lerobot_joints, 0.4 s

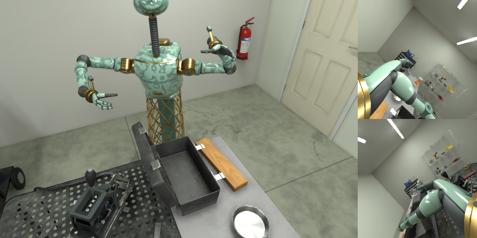R joints 136 63 27 103 48 -39 -43, 433 -135 340, -9 100 -3, 99 9 6, 81, tips 13 -10 103, 18 89 104, 3 90 105. L joints 151 97 98 132 68 80 -49, 337 326 521, 91 -42 1, -42 -91 1, 81, tips 12 31 89, 18 -110 90, 3 -110 91. Torso joints 702. Camera 1246 292 905, -77 -12 -63, -12 99 -4
{"right_j1.pos": 135.8, "right_j2.pos": 63.2, "right_j3.pos": 27.4, "right_j4.pos": 102.8, "right_j5.pos": 47.5, "right_j6.pos": -39.3, "right_j7.pos": -42.7, "right_grip.pos": 100, "right_thumb_x.pos": 12.6, "right_thumb_y.pos": -10.3, "right_thumb_z.pos": 103.3, "right_index_x.pos": 17.8, "right_index_y.pos": 89.0, "right_index_z.pos": 104.3, "right_middle_x.pos": 3.4, "right_middle_y.pos": 89.6, "right_middle_z.pos": 105.3, "left_j1.pos": 150.7, "left_j2.pos": 96.6, "left_j3.pos": 98.3, "left_j4.pos": 132.1, "left_j5.pos": 68.5, "left_j6.pos": 79.8, "left_j7.pos": -49.2, "left_grip.pos": 100, "left_thumb_x.pos": 12.5, "left_thumb_y.pos": 31.1, "left_thumb_z.pos": 89.3, "left_index_x.pos": 17.9, "left_index_y.pos": -110.3, "left_index_z.pos": 89.8, "left_middle_x.pos": 3.3, "left_middle_y.pos": -110.5, "left_middle_z.pos": 90.8, "t1.pos": 701.9}

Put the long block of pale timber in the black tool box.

{"right_j1.pos": 137.7, "right_j2.pos": 63.0, "right_j3.pos": 26.3, "right_j4.pos": 102.8, "right_j5.pos": 47.3, "right_j6.pos": -39.5, "right_j7.pos": -41.6, "right_grip.pos": 100, "right_thumb_x.pos": 12.6, "right_thumb_y.pos": -10.3, "right_thumb_z.pos": 103.3, "right_index_x.pos": 17.8, "right_index_y.pos": 89.0, "right_index_z.pos": 104.3, "right_middle_x.pos": 3.4, "right_middle_y.pos": 89.6, "right_middle_z.pos": 105.3, "left_j1.pos": 150.6, "left_j2.pos": 95.3, "left_j3.pos": 99.0, "left_j4.pos": 130.9, "left_j5.pos": 68.7, "left_j6.pos": 80.3, "left_j7.pos": -49.3, "left_grip.pos": 100, "left_thumb_x.pos": 12.6, "left_thumb_y.pos": 31.4, "left_thumb_z.pos": 89.0, "left_index_x.pos": 17.8, "left_index_y.pos": -110.1, "left_index_z.pos": 89.9, "left_middle_x.pos": 3.3, "left_middle_y.pos": -110.6, "left_middle_z.pos": 90.6, "t1.pos": 659.2}
